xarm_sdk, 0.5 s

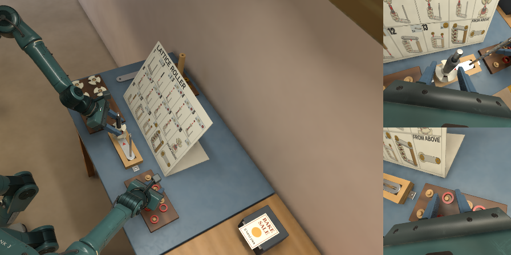R 590 -293 35, 62 35 -70, 50 -87 0, 39. L 568 -32 88, 61 -36 -71, -51 -86 0, 51. Base. Camera 310 -730 1131, 39 45 -81, 85 -50 13
right.set_servo_cartesian([590.3, -292.7, 34.7, -179.7, -45.3, 29.5])
right.set_gripper_position(301)
left.set_servo_cartesian([567.6, -31.7, 87.7, 180.0, -45.0, -30.4])
left.set_gripper_position(391)
base.move(0.0, 0.0, 0.0)

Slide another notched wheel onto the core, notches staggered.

right.set_servo_cartesian([590.1, -292.8, 34.1, -179.7, -45.3, 29.5])
left.set_servo_cartesian([567.2, -31.3, 69.8, 180.0, -45.0, -30.4])
left.set_gripper_position(315)
